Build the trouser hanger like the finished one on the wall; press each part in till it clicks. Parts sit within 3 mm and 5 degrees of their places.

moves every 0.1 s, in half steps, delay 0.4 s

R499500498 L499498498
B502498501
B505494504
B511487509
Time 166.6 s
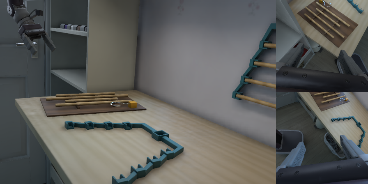C513 R403509387528573562592462503094e364404370 L400530549563573473450510414094e358423542

B517480514
B524473519
B529467522
B533462526
B537458529
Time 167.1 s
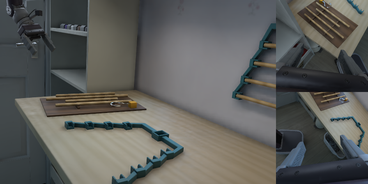C513 R406508385527573562592462505094e367404368 L400530547563573473452510413094e359423540

B541454533
B545450535
B547448536
B549447537
B549446538
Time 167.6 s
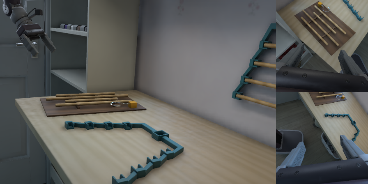C513 R427509372521573565592462513094e387404353 L406530533565573479460510409094e365423524

B549445539
B549446538
B547448537
B545450535
B542453533
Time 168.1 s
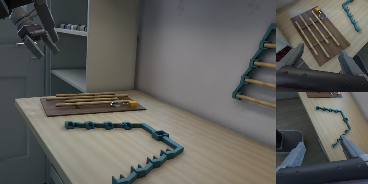C513 R459509357512573567589462525094e421404334 L417530514567573488472510404094e377423500

B538457530
B533462526
B529467522
B524473519
B518479515
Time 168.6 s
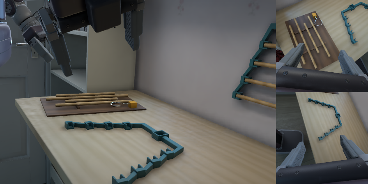C513 R494509347503573568585462537094e463404317 L431530496568573498486510402094e394423475

B512486510
B507493505
hold
hold
hold
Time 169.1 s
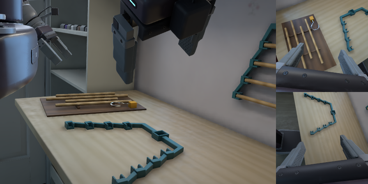C513 R510509343498573568582462542094e481404312 L438530489568573502492510401094e403423465

hold
hold
hold
hold
hold
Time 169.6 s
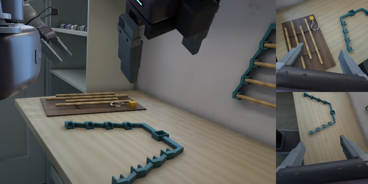C513 R510509344499573568582462543094e482404312 L437530489568573502492510401094e403423465

L534514510497492508492
L571530522494484517485
L592540527492480523500
L591538525494478524492
L589538526494478524500
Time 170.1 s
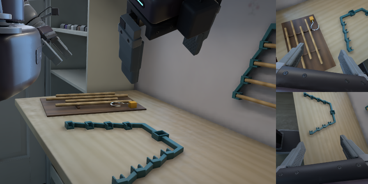C513 R510509344499573568582462543094e482404312 L438530489568573503493510401094e403423465

L585536527493478522492
L585536525493478522500
L587536526493478522492
L589536526493478522500
L587534526493478522493
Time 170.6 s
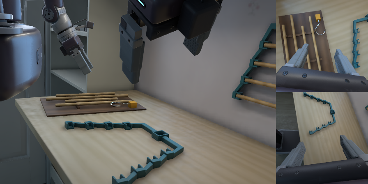C513 R511509344499573568582462543094e482404312 L461540497551586507510503400063e424426468

L585532527495480519500
L583532526495480519492
L585532525495480519500
L585532525495480519500
L558522518498484516500
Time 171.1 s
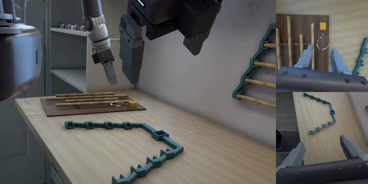C513 R511509344499573568582462543094e482404312 L483550503532594508528499404048e447433470

hold
L503498501
hold
hold
hold
